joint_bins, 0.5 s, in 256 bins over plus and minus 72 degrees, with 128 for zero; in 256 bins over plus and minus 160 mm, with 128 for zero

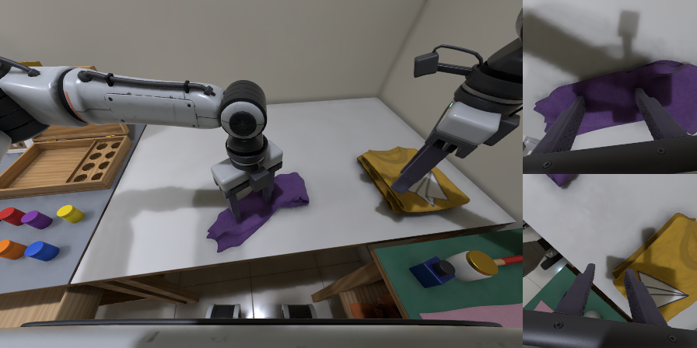R joints 122 66 -106 118 108 -97 6, 374 -295 882, 0 0 -100, 71 -71 0, 47. L joints 97 19 -96 109 96 -84 125, 371 23 778, 0 0 -100, 58 -81 0, 79. Torso joints 203. Base. Head 0 50. Camera 147 0 1168, 64 0 -77, 0 -100 0

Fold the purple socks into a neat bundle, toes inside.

128 128 128 128 128 128 128 93 127 124 128 122 128 128 126 120 128 128 128 128 128 128
